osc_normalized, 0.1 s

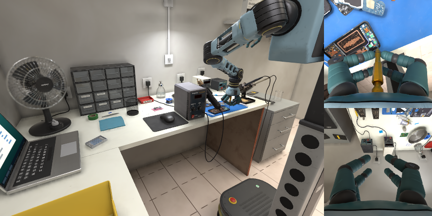R 475 -218 1172, 57 0 -82, 0 100 0, 30, tips 18 -23 131, 19 23 131, -19 23 131, -19 -23 131. L 382 -23 789, 0 -1 -100, -46 -89 0, 8, tips 19 12 110, 19 -13 109, -19 -7 109, -19 8 109. Base. Camera -335 847 1214, 83 -41 -39, -45 -89 -2

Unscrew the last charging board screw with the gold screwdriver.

[0.000, 0.000, 0.000, 0.000, 0.000, 0.000, 0.46, 0.000, 0.000, 0.000, 0.000, 0.000, 0.000, 0.000, 0.000, 0.000, 0.000, 0.000, 0.000, -0.007, -0.010, -0.001, 0.001, -0.001, 0.192, 0.90, 0.000, -0.021, -0.005, 0.000, 0.021, -0.004, 0.000, -0.016, -0.011, 0.000, 0.016, -0.006, 0.000, 0.000, 0.000]
